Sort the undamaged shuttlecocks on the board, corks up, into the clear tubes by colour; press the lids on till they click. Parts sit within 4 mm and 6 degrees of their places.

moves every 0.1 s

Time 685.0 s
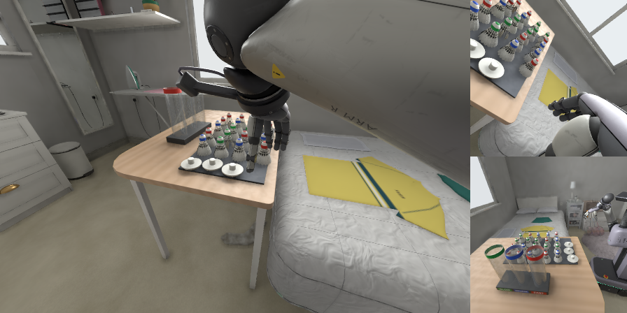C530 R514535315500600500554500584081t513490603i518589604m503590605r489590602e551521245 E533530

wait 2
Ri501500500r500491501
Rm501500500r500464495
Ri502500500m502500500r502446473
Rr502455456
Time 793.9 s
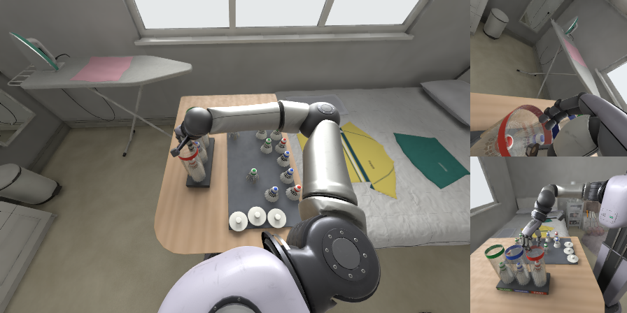C557 R459613336496600499430499572031t513516605i520559606m505560606r491534554e552569321 E479557

R546493522501510498500i500513500m500512500
R556502527500514498500e544502485
R561510529500516498500i500504499r500500501e546506482
R562517530500517498500e542510481
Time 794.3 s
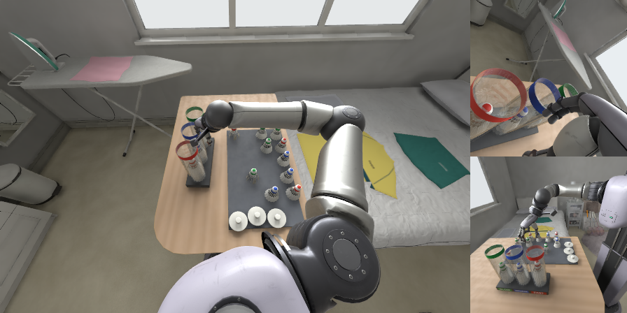C557 R476613344498600499441499581050t512508605i520571606m505571606r491534555e564568317 E479557

R562521530501517497500e541509479
R561524530500517498500e537509479
R561526530500518498500e533509478
R560528530500518499500
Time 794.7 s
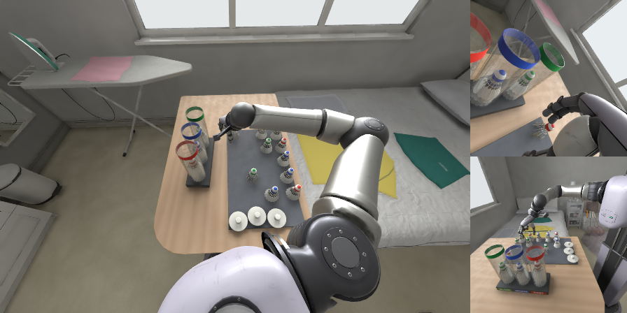C557 R495621354500600499457500590051t512508605i520571605m505571606r491534555e576571310 E479557

R560530529500518499500
R559531529501517500500
R559532529501517500500
R558534528501517500500
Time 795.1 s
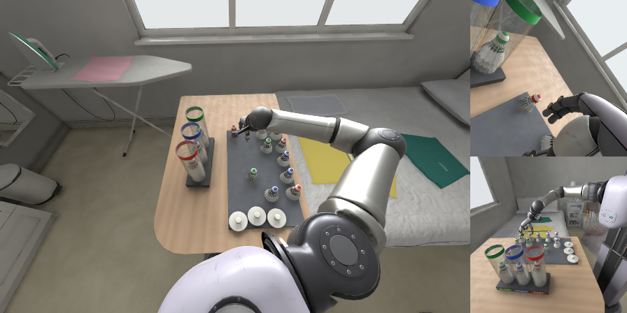C557 R513631364500600500475500597051t512508605i520571605m505571606r491534555e584573304 E479557

R557536528500518500500
R556537527500518500500
R555538527500518499500
R552538526500517499500e502512496
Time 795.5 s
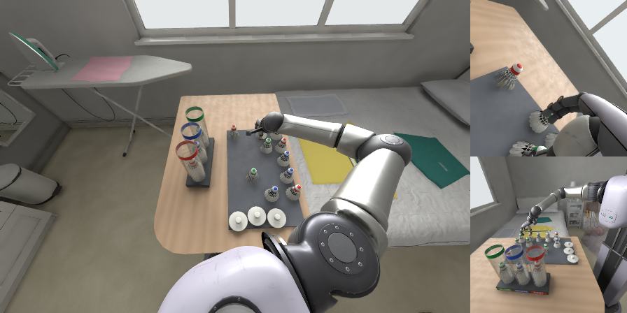C557 R529641372500600499492500600051t512508605i520571605m505571606r491534555e586575301 E479557

R547537523500515499500e500512498
R537532518500511500500e497511502
R527526513
R515516507501503500500
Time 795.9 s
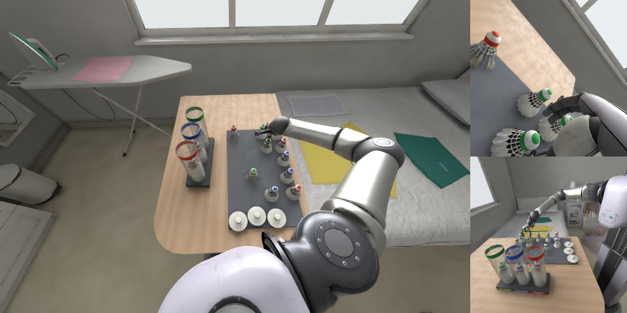C557 R543653379500600499505501600051t512508605i520571605m505571606r491534555e586579301 E479557

hold
hold
R500500500
hold
hold
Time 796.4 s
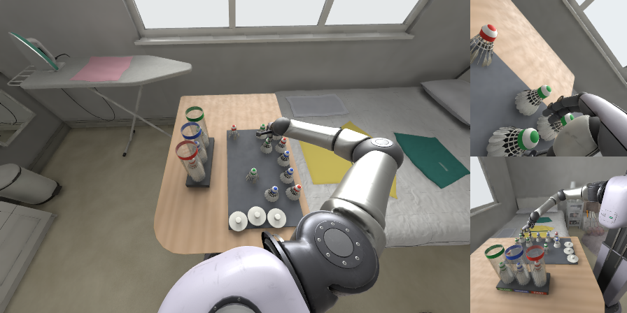C557 R544654379500600500506500600051t512508605i520571605m505571606r491534555e586579301 E479557

R501509500t500504500i500495500m500496500
R502519500t500505500m500495500
R502525500i500495500m500495500
R501523500t500505500i500495500m500494500
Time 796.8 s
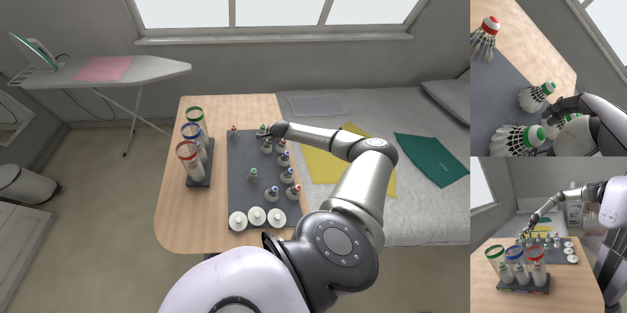C557 R545659380500600500506500600041t513512605i520566605m505566606r491534555e585580302 E479557

R500516499i500495500m500494500
R499508499t500504500i500495500m500494500
Rt500504500i500495500m500494500
Rt500505500i500495500m500494500
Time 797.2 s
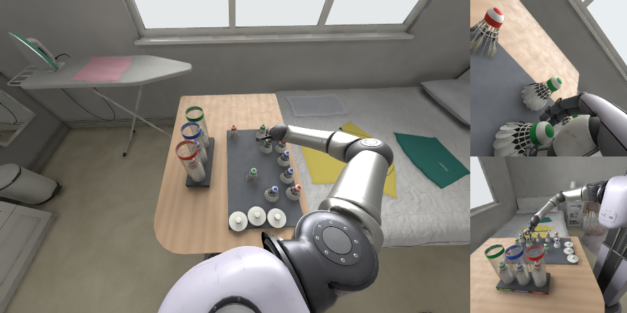C557 R545662379500600500506500600030t513516605i520560605m505559606r491534555e583582303 E479557

Rt500505500i500495500m500494500
Rt500505500i500495500m500494500
Rt500505500i500495500m500494500
R499497499t500501499i500495500m500499499
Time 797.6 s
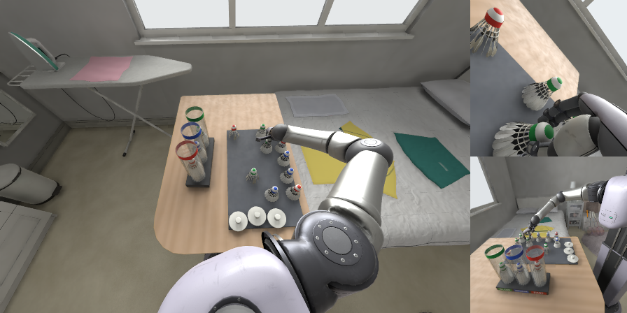C557 R545663379500600500506500600022t513520605i520554605m505554606r491534555e583582303 E479557

R497489499500499500500i500495500
R493478500500498500500t500504499i499500500m500497499
R484463500500496500500t500506499m500496499r500500499
R474452500500493500500
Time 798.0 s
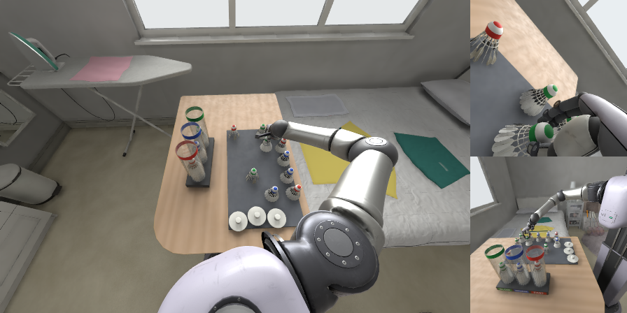C557 R542656380500600500504500600021t513520604i520554606m505553606r491534555e584580303 E479557

R465445500500491500500i500499499m500497499r500500498
R460443501500489500500e496488505
R455443501500488500500e492490508
R453444501500488500500
